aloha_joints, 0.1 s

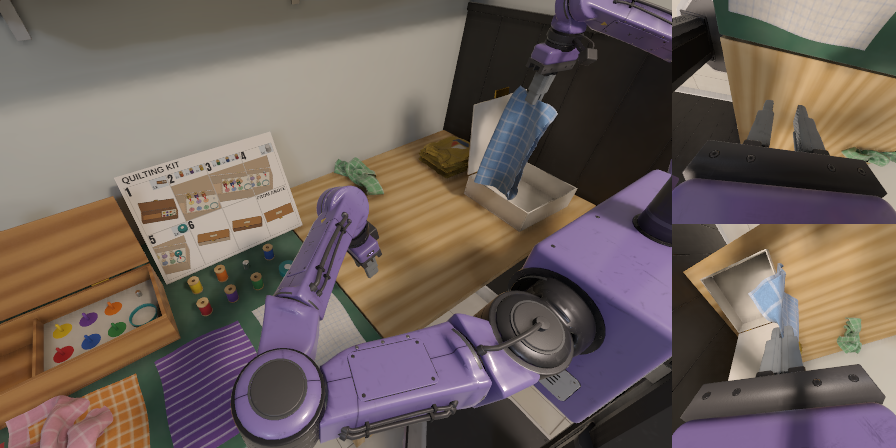R joints 156 58 53 100 -14 -128 92, 448 -316 384, 11 -2 -99, 20 98 0, 4. L joints 104 79 78 129 -49 -90 -13, 395 227 139, 1 -31 -95, 100 4 0, 30. Torso joints 691. Base. Camera 4 541 717, 64 -38 -67, -53 -85 -2
[1.815, 1.382, 1.353, 2.244, -0.855, -1.572, -0.232, 0.32, 2.729, 1.006, 0.923, 1.739, -0.241, -2.237, 1.606, 0.04, 0.691, 0.000, 0.000, 0.000]

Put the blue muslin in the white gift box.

[1.814, 1.381, 1.353, 2.243, -0.855, -1.572, -0.231, 0.32, 2.743, 1.070, 0.883, 1.739, -0.278, -2.266, 1.589, 0.04, 0.691, 0.000, 0.000, 0.000]
